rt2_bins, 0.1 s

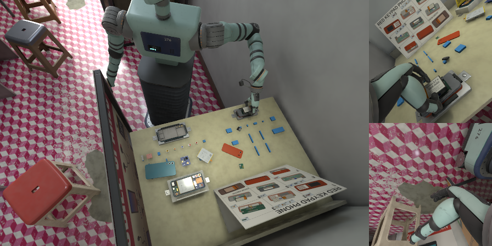R 185 -492 469, 81 -51 -27, 3 50 -87, 81, tips 13 -10 103, 18 89 104, 3 90 105. L 229 514 864, 7 -12 -99, -90 -43 -1, 18, tips 14 -19 91, 14 -60 91, 5 -37 54. Base. Camera 800 199 1759, -42 -2 -91, -17 98 6

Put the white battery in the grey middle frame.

0 128 128 128 128 128 128 0 128 128 128 128 128 128 128 128 128 128 128 126 128 128 128 248 128 128 128 128 128 128 128 128 128 128 128 128
